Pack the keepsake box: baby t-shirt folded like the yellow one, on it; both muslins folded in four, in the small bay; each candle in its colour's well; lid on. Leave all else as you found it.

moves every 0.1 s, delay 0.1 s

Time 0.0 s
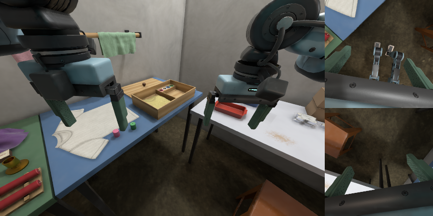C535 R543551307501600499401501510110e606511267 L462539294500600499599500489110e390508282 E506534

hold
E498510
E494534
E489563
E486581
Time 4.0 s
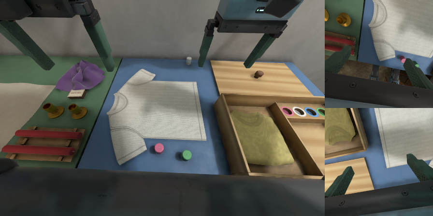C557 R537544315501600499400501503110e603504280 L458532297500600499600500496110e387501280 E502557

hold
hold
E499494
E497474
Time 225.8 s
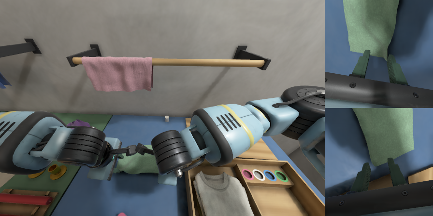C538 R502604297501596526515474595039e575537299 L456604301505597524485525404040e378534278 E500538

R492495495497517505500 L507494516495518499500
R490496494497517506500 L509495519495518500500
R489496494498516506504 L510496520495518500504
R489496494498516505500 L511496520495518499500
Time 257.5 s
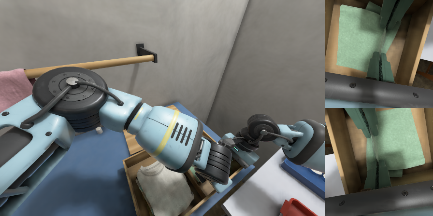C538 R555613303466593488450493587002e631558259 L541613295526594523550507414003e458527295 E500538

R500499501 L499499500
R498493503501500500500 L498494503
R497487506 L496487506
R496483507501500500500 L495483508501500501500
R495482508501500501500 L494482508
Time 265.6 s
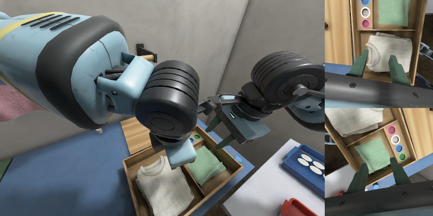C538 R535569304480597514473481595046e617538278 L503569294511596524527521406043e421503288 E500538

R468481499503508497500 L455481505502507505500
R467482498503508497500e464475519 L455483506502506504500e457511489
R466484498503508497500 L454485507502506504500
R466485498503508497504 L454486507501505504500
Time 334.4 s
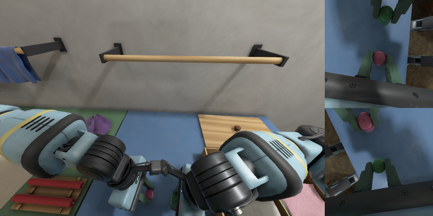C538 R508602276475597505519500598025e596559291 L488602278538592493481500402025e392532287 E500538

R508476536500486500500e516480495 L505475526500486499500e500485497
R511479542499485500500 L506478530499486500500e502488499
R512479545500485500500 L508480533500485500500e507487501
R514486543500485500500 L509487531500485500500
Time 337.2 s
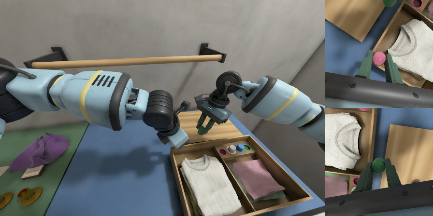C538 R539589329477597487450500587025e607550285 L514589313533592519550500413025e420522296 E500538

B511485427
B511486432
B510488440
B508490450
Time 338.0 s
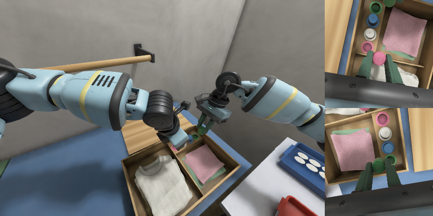C538 R539589329477596486449500586025e606551286 L514589313533592520550500414025e419522295 E500538

hold
hold
hold
hold
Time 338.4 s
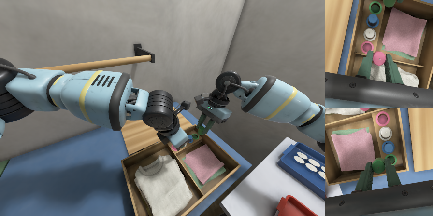C538 R539589329478597486449500586025e607551286 L514589313534592520550500414025e420522296 E500538

hold
hold
R500503503 L499503504
R499506507 L499505507
R498509510 L499508510
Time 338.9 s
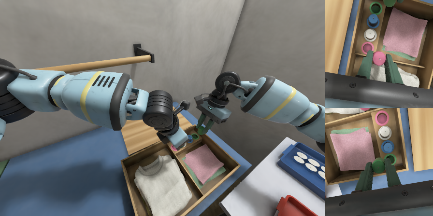C538 R539590330478597486449500586025e607551286 L514590315533592519550500413025e420522296 E500538

R498510510 L499510511
R499511510 L498512510500499500500
R499512509501500500500 L498512509
R499513508 L499513507
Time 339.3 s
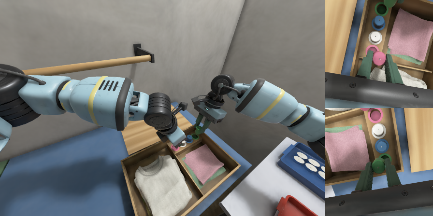C538 R538595334478597486449500586025e604552288 L513594319533592520551500414025e420526297 E500538

R499514506 L499514505
R499514504 L499513504
R499514503 L499513503
R499512502 L499512502e502504501
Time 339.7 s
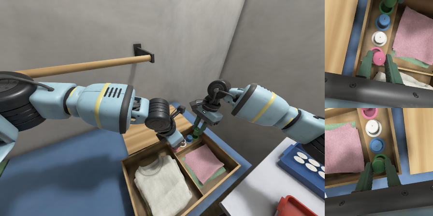C538 R537601336478597487449500586025e603555288 L513600321533592520551500414025e420529298 E500538

R500510501 L500510501
L500505501
R500502500
R500500500
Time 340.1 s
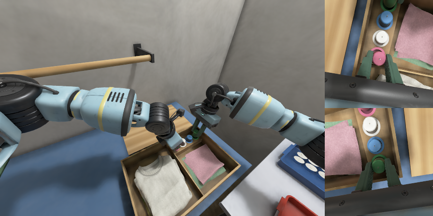C538 R537604337478597487449500586025e602557288 L512604321533592520551500414025e420531298 E500538

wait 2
R500501500 L501502500
R500503500 L501503500
R500504500 L500504500
R500504500 L500504501
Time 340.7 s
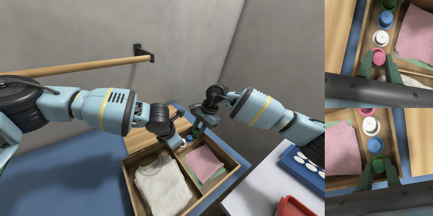C538 R537605337478597487449500586025e602557288 L513604321533592520551500414025e421532298 E500538

R500504500 L500505500
R500505500 L500505500
R500505500 L500505500
R500505500 L500506500
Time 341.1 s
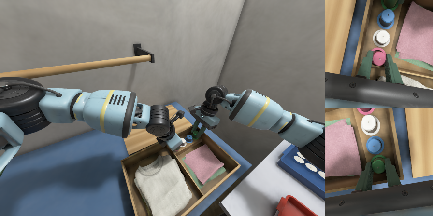C538 R537606337478597487449500586025e602558288 L513606322534592520551500414025e421533298 E500538

R500504500 L500505500
R500503500 L500502500
L500501500
hold
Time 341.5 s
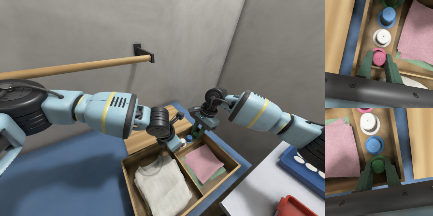C538 R537608337478597487449500586025e602559288 L513608322533592520551500414025e421534298 E500538

hold
R500500500500500500510 L500500500500500500510
R500500500500500500507 L500500499500500500507
hold
hold
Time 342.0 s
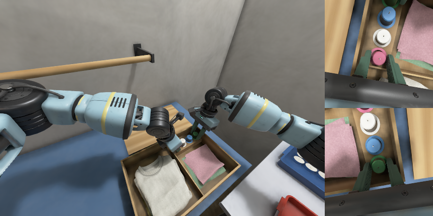C538 R537608337478597487449500586032e602559288 L513608321533592520551500414032e421534298 E500538

R500497500 L500497500
R501493500 L499493499
R501490500 L497490498
R501488500 L496488497
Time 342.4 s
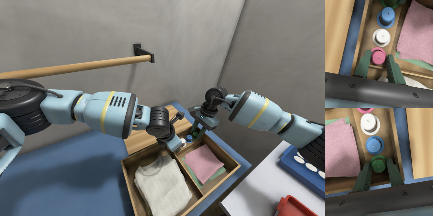C538 R537607337478597487449500586032e602558288 L513607321533592520551500414032e421533298 E500538

R501487500 L496487497
R501485500 L496486497e495489498
R502484500499500500503e501494500 L495484498500499500503e494487497
R503482500499500501500e501493501 L493482500500497500500
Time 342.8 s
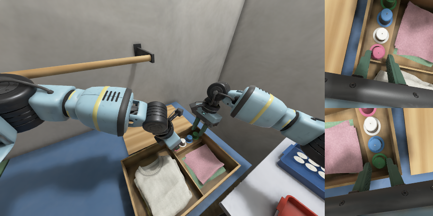C538 R538602337478597487449500586032e602556288 L511602320533592520551500414032e418530297 E500538

R504482499499500502503e503493500 L490482503500495500503
R506478500499500503500e505490498 L488479508500493500500
R508482499498500503504 L486485511500492500504
R511485499498500503500 L487491516500490500500
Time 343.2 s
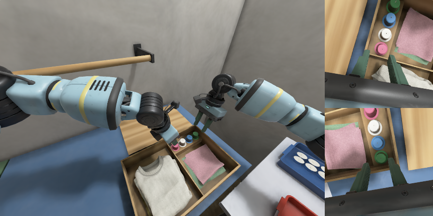C538 R540593337475596485449500586038e604552288 L507593321532592522557500418038e415524295 E500538

R517490498497500504504 L485498521499487500504
R524492498497500505500 L484502527499483500500
R530494496497500506504 L482505531500482501503
R534494495497500506500 L481507532500482501500e502502501
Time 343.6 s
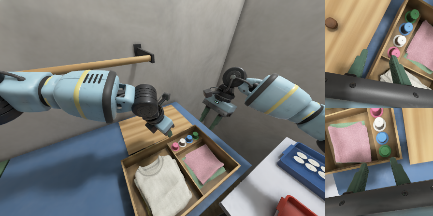C538 R548588336469593481449500586050e610551283 L499592332526592528574500433049e412524295 E500538

R534496496497500506503 L481508531500482500503e502502501
R530498496497499505500 L483508530500483500500e503505502
R526499496497499504500 L484509527500486500500e505506503
R522500496497500504500 L487510524500489500500
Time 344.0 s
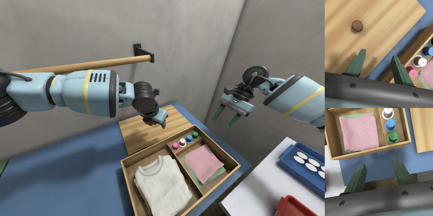C538 R562586334461589477449499586053e617552278 L492595345517593533589500454052e413526295 E500538

R520500495497500504504 L489511522500491500500
R518500496498500503500 L491513520500492500500
R515500496499500502500 L493513518500493500503
R513500496499500502500 L495512517500493500500
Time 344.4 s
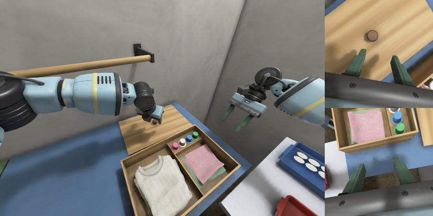C538 R570586332457586474449500586057e619552275 L487599354513593535594500465052e415529296 E500538

R512500496498500503503 L496512515500494500500
R510501497 L496511513500495500500
R507500498499500501500 L497509509500496500500
hold
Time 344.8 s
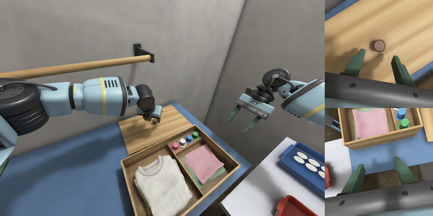C538 R575586331454584473449500586060e622553273 L485605361510593536597500474055e418534298 E500538

hold
hold
hold
L501502502
L502504503
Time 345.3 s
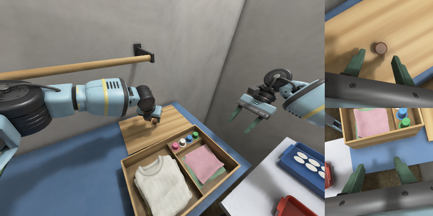C538 R576586331453584472449500586060e622553273 L485605361510593536597500475055e419534298 E500538

L503506504
L503507505500500500496e507501501
L502508505e506503501
L502508504501500500497e506505502
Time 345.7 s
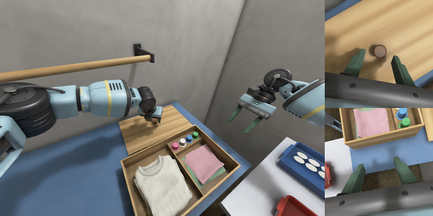C538 R576586331453584472449500586060e622553273 L486608363510593536597500475051e421535299 E500538

L502509504
L502508504
L501508503
L501506502
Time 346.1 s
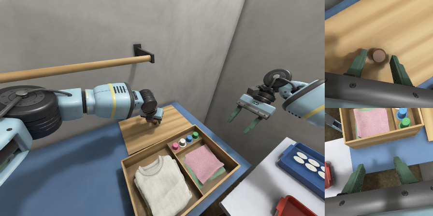C538 R576586331453584472449500586060e622553273 L487612365510593537597500475048e423538299 E500538

L500503501
L500501500500500500497
L500500500500500500460
L500500500500500500460
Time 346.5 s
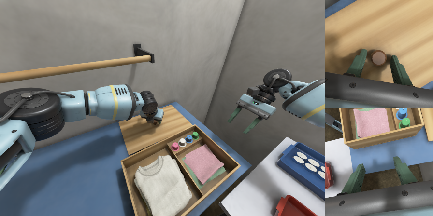C538 R576586331453584472449500586060e622553273 L487613365510593537597500475039e424539299 E500538

L500500500500500500468
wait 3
L500496500
L501493499
L501488499
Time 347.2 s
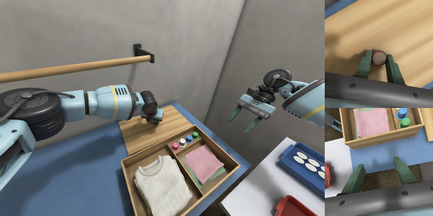C538 R576586331453584472449500586060e622553273 L487613365510593536597500475029e423539299 E500538

R500500499 L501486498
L501484498
L502483498
L502481498
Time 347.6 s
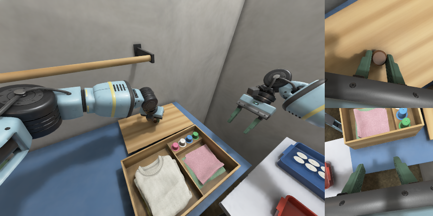C538 R576586331453584472449500586060e622553273 L488607364509593537597500475029e423536299 E500538

L501479497
L501477496500499500500e499484498
L501476495e499485498
L502477495e498486497
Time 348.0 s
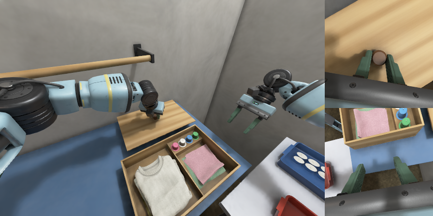C538 R576586331453584472449500586060e622553273 L488600363509593536597500476029e422532298 E500538

L503481493e499488498
L505484487e499488498
L508486481e497488497
L510490474e497489497
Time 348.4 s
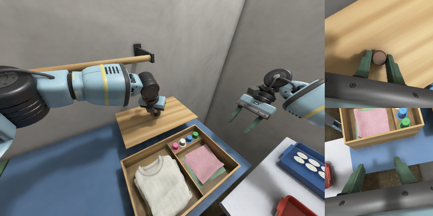C538 R576586331453584472449500586060e622553273 L490591359509593537597500476029e421525297 E500538

L512492471e499488497
L513495470500500500500e500489497
L514498469e503491498
L514499467500500500500e504491498
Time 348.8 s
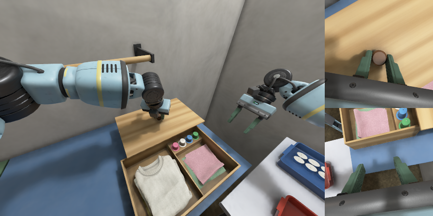C538 R576586331453584472449500586060e622553273 L495589346509593537597500477029e421520296 E500538

L515499466
L515499465
L515500465
L515500466500499500500e511493499
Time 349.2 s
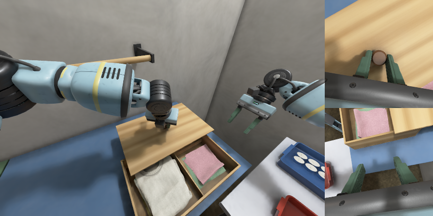C538 R576586331453584472449500586060e622553273 L501589332508593537597500477029e424518295 E500538

L514499467e512493499
L513499470e511491498
L512500473e511495499
L510501476e511496499
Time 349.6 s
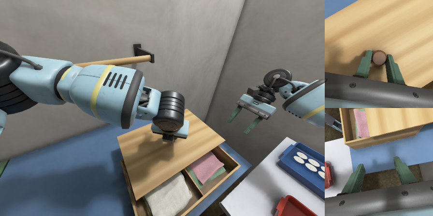C538 R576586331453584472449500586060e622553273 L507589318508593537598501478029e429515295 E500538

L509501479e510496499
L508501482e509496499
L508503483e510499500
L507504485e510500500
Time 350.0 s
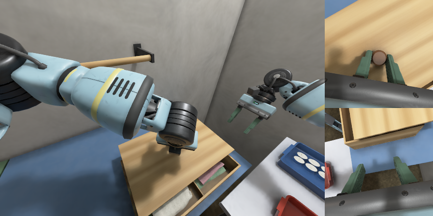C538 R576586331453584472449500586060e622553273 L510590310508593537598501478029e433514294 E500538

L507505486e509500500
L505505488500500499500e507501500
L505505489
L504505491
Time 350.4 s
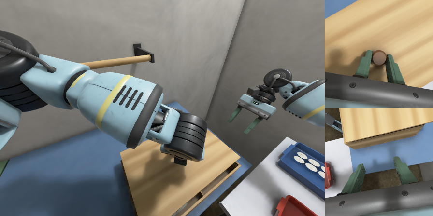C538 R576586331453584472449500586060e622553273 L513592304508593537598500478029e437514294 E500538

L503504493
L502501496
L501499498
hold
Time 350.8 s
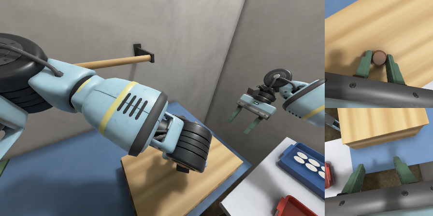C538 R576586331453584472449500586060e622553273 L515594301508593537598500478029e439515295 E500538

hold
L499499499
L497500498
L496501497
R500500500 L497501497
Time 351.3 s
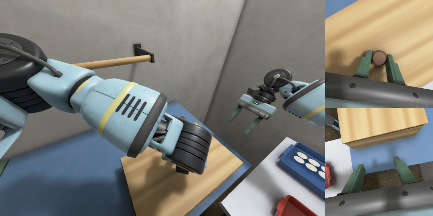C538 R576586331453584472449500586060e622553273 L514595301508593537598500478029e438515295 E500538

L499502498
L500502499
L500502500
L500502500
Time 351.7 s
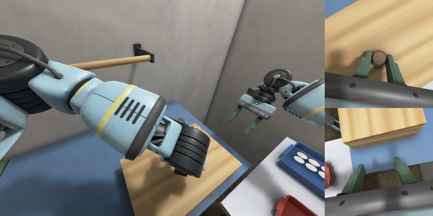C538 R576586331453584472449500586060e622553273 L513596300508593537598500478029e438515295 E500538

L500502500
L500502499
L500503499
L500503500
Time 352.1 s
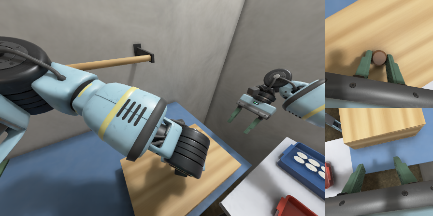C538 R576586331453584472449500586060e622553273 L513597300508592537598500478029e439516295 E500538

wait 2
L500505500
L500507500
L500508501
L500510501
L500511501
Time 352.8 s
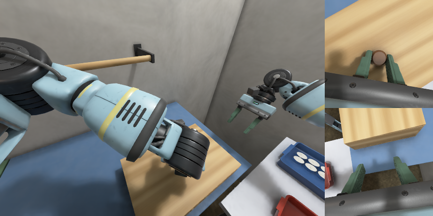C538 R576586331453584472449500586060e622553273 L514597301508592538598500478029e439517296 E500538

L500512501
hold
hold
L500509501
L500506500
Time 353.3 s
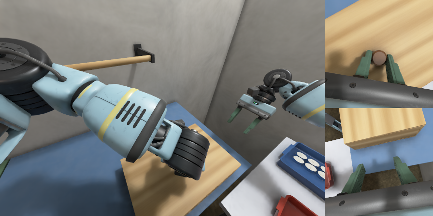C538 R576586331453584472449500586060e622553273 L514597301509592538598500478029e439517296 E500538

L500503500
L500502500498500501523
hold
L500501500
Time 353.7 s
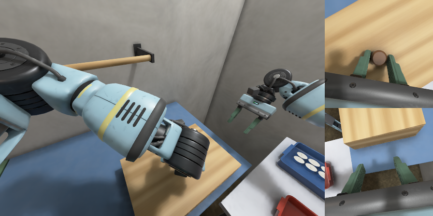C538 R576586331453584472449500586060e622553273 L513597300508593537598500478042e438516295 E500538

hold
L500499499
L501494497e500493498
L501488494500501500505e500489496
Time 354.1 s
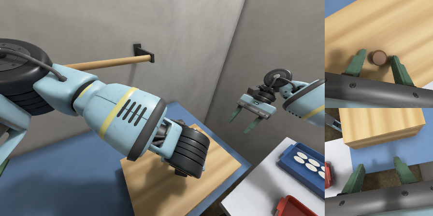C538 R576586331453584472449500586060e622553273 L513597300508593537598500478052e439517295 E500538

L500485493
L498484493500500500505
L496483494500501500500
L492482495499503500503
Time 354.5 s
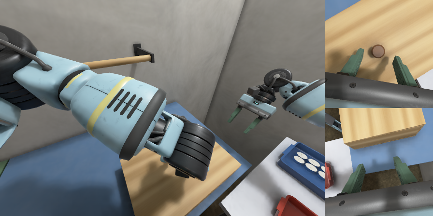C538 R576586331453584472449500586060e622553273 L513590297508593537597500477061e438512294 E500538

L485481496498505501500
L477481498497508501503
L468482499497510501500e457493493
L461483499497510501503e451493489
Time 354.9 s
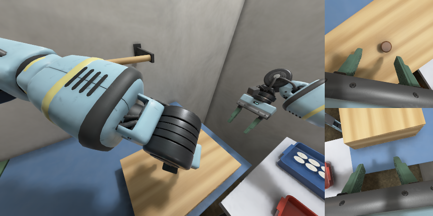C538 R576586331453584472449500586060e622553273 L505582296511594533595500468067e428509292 E500538

L457485500496510502500
L456489501496510502500
L457494501497511502500
L458497501497512503505
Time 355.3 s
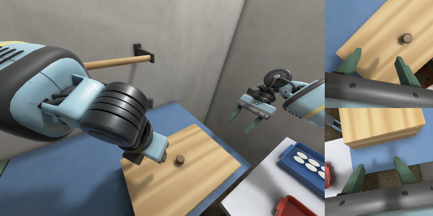C538 R576586331453584472449500586060e622553273 L485576296514596525588500452070e401510285 E500538

L458498501497513503500
L458499502497512503500e459511477
L459500503497511503500
L461499503497511503504
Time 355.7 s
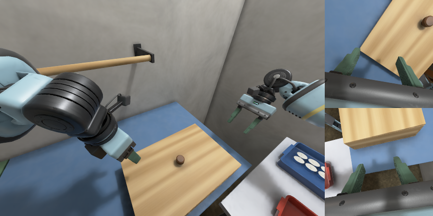C538 R576586331453584472449500586060e622553273 L467575297515597518577500437075e382515275 E500538

L463499503497510503500
L465500504498509503500
L469500503498508502500
L474500503498507502500e484506483
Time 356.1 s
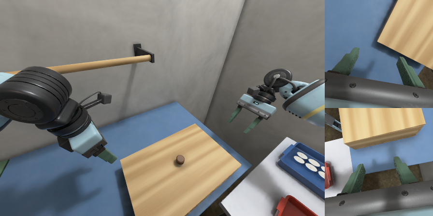C538 R576586331453584472449500586060e622553273 L452575298514598513568500426079e371521266 E500538

L484500502
hold
hold
L500500500500500500500
